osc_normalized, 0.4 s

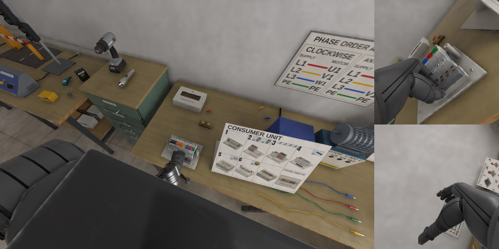R 447 -382 1532, 85 52 8, 53 -84 -15, 81, tips 13 -10 103, 18 89 104, 3 89 105, -11 90 102, -24 88 86. L 322 143 820, 17 11 -98, -98 -3 -18, 3, tips 13 -27 104, 13 -47 106, 5 -38 55, -8 -35 48, -18 -34 44. Base. Head 22 58. Camera 115 24 1554, 49 20 -85, 38 -93 0

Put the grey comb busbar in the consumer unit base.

[0.000, 0.000, 0.000, 0.000, 0.000, 0.000, -1.00, 0.000, 0.000, 0.000, 0.000, 0.000, 0.000, 0.000, 0.000, 0.000, 0.000, 0.000, 0.000, 0.000, 0.000, 0.000, 0.000, 0.000, 0.000, 0.000, 0.000, 0.000, 0.91, -0.006, 0.047, 0.011, -0.007, -0.048, 0.013, 0.000, 0.000, 0.000, 0.000, 0.000, 0.000, 0.000, 0.000, 0.000, 0.000, 0.000, 0.000, 0.000, 0.000]
